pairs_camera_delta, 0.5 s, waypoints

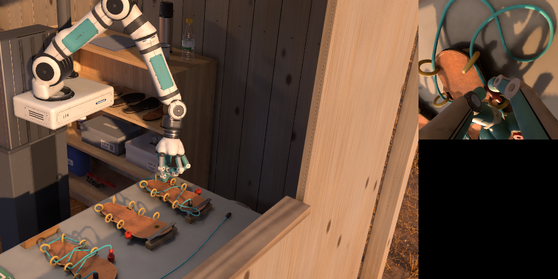R -154 138 1853, -12 98 15, 96 16 -22, 37, tips 0 25 106, 12 -3 149, 16 22 108, -16 22 108, -10 -3 149. Base. Camera 975, 7 -90 -43

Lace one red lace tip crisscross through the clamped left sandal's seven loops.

position x=+13 y=+3 z=+1 rotation rx=-10.7 ry=+6.6 rz=+6.7 grip=-1 thumb thumb_x=+0 thumb_y=+0 thumb_z=+0 index index_x=-4 index_y=+1 index_z=-2 middle middle_x=+0 middle_y=-1 middle_z=+0 ring ring_x=+0 ring_y=+0 ring_z=+0 little little_x=+4 little_y=+1 little_z=-2 | base forward=+0 left=+0 turn_left=+0.0
